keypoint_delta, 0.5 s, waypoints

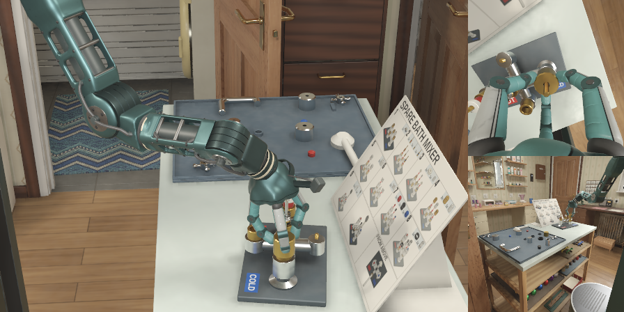R 86 841 1198, 19 98 -8, -82 11 -56, 35, tips 0 -26 152, 24 14 152, -21 12 151. Base. Camera 956, 0 48 88, 100 1 0

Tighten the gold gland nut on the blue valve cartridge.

R501500500496499479513501517t500526487i466481478m528484482 B500500500
